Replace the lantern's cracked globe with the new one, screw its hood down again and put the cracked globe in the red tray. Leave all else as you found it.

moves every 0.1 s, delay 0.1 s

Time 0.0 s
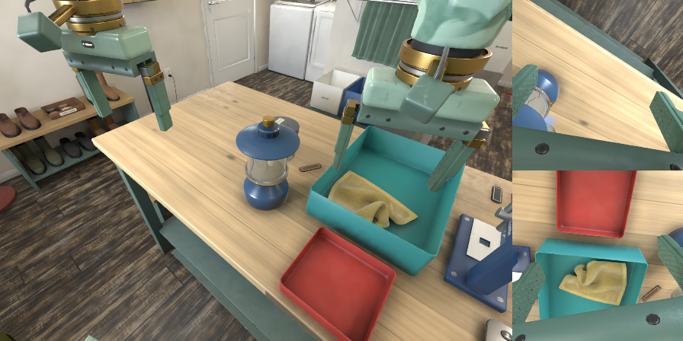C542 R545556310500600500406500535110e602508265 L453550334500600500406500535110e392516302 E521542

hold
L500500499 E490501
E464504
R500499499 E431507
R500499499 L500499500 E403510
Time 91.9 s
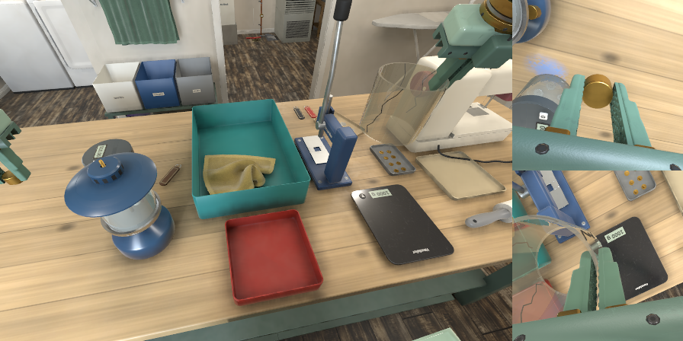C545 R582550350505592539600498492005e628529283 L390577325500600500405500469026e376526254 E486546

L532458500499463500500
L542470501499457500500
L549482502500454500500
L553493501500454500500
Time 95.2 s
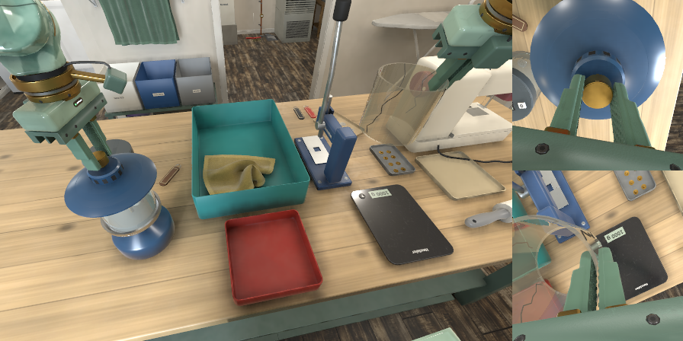C545 R582550351505592539600499492005e628530283 L432573327500600499464499407026e393509267 E486546

L500503499500554500500
L500503499500555500500
L500503499500555500500
L500503499499555500500
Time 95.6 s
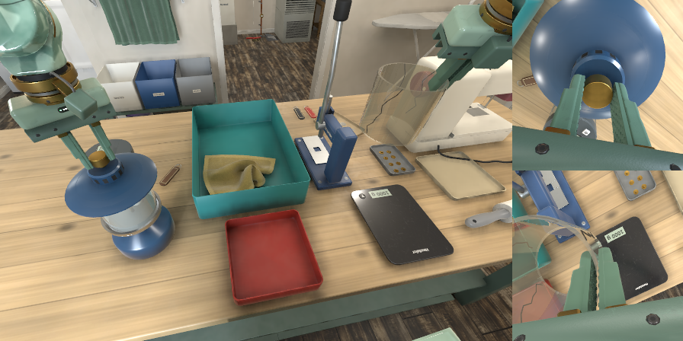C545 R582550351505592539600499492005e628530283 L432573327499600500412499453026e390516268 E486546

L500503500499555500500
L501503500499555499500
L501503500500555499500
L501503500500555500500
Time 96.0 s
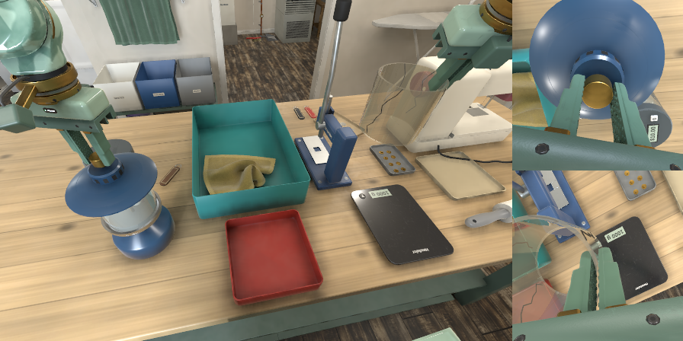C545 R582550351505592540600499492005e628530283 L432574327499600500409500542026e389523270 E486546

L502503499500555500500
L502503499499555499500
L502503499499554499500
L502503499500554499500
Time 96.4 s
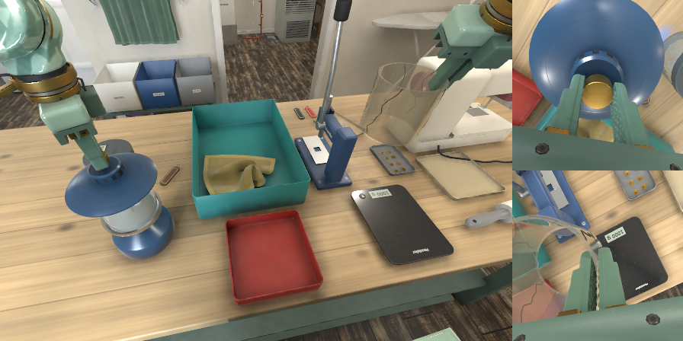C545 R582550351505592539600498492005e628530283 L432574327499600500459500591026e389530271 E486546

L502503499500555500500e501523503
L502503498499555500500
L502503498499555500500
L502503498499555499500
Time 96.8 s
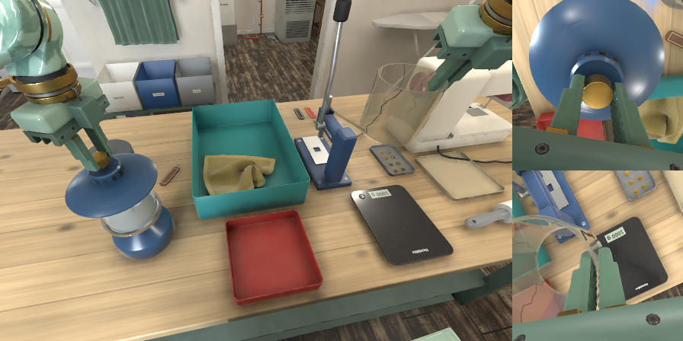C545 R582550351505592539600498492005e628530283 L432574327499600500539500592026e389538272 E486546

L502504498499555499500e502514502
L502504498499555500500e501508501
L502503498499555500500e500504500
L501504498499555500500e499502499
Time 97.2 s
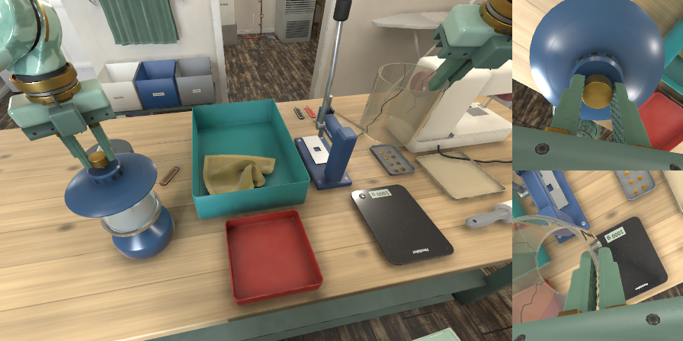C545 R582550350505592539600498492005e628530283 L432573327499600500597501525026e390541273 E486546

L501504498499555500500e499501499
L501503498499555500500e500501500
L501503497499555500500e500506499
L500503498499555500500e500506499
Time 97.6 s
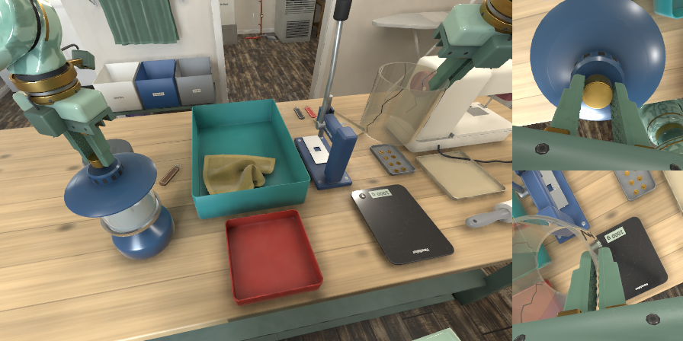C545 R582550351505592539600499492005e628530283 L432574327499600500584501446026e390541273 E486546

L500503498499555500500e500503500
L500503498499555500500
L500503498499555500500
L500503498499555500500
